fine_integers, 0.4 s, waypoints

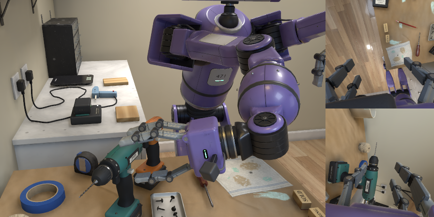R 680 -385 231, -29 -92 -26, -18 -21 96, 76. L 580 125 324, 0 0 -100, 0 -100 0, 128. Camera 1223 -433 545, -92 16 -36, 17 98 0
68036,-38500,23078,17918,-3807,-1416,7638,58046,12511,32402,31415,-1,13,12800

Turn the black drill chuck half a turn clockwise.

69806,-38956,19513,16952,-1036,-3703,7639,58099,12496,32429,31412,0,-2,12800
